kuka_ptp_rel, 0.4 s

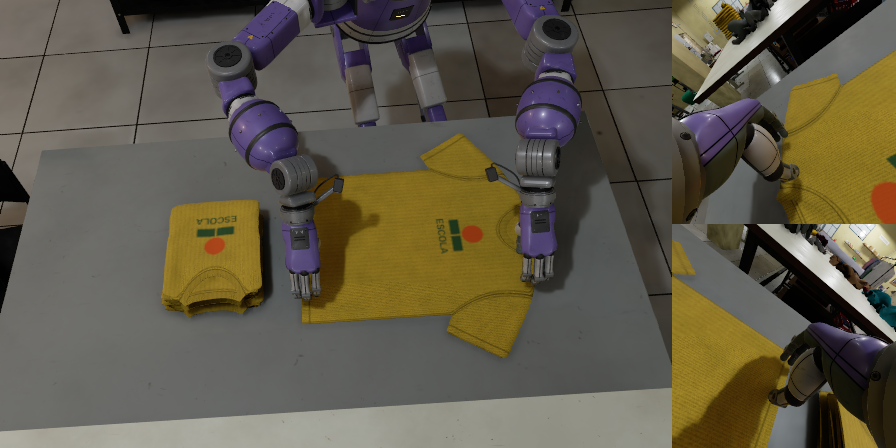R joints 119 59 -87 76 -115 55 -142, 666 -391 44, 0 0 -100, 98 -22 0, 51, tips 15 14 124, 21 80 125, 4 80 125, -12 81 122. L joints 119 5 -84 40 66 -54 27, 756 16 42, 0 0 -100, -98 22 0, 48, tips 15 -16 124, 21 -79 125, 4 -80 125, -12 -81 122. Torso joints 276. Base. Camera 1371 -465 1237, -56 10 -82, 26 96 -6

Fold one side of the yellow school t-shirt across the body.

R: PTP_REL {A1 -1.02, A2 -0.29, A3 -0.19, A4 -0.59, A5 -0.42, A6 -1.18, A7 0.25}
R: GRIP(52.1)
L: PTP_REL {A1 -0.81, A2 -0.40, A3 0.03, A4 -0.89, A5 -0.33, A6 0.85, A7 -0.30}
L: GRIP(52.1)
